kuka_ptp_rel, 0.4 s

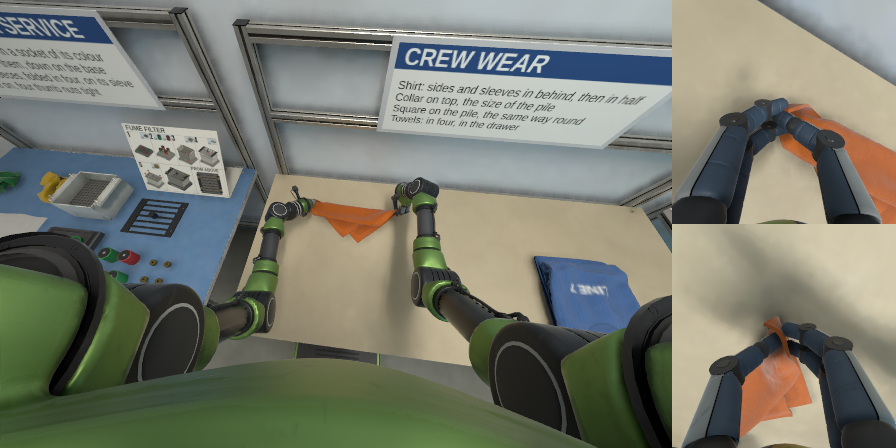R joints 3 23 68 24 -58 141, 670 -211 865, 1 0 -100, -87 -49 0, 0, tips 0 -10 145, 12 6 146, -12 6 147. L joints 5 7 77 62 -49 61, 671 192 864, 67 -1 -74, 24 -94 23, 0, tips 0 -4 142, 12 -4 147, -12 4 142. Torso joints 709. Base. Head 6 60. Camera 101 7 1698, 49 5 -87, 10 -100 0

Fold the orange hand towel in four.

R: PTP_REL {A1 2.13, A2 0.68, A3 -1.49, A4 1.05, A5 0.06, A6 -1.94}
L: PTP_REL {A1 -2.51, A2 0.12, A3 -0.55, A4 0.03, A5 2.32, A6 1.02}
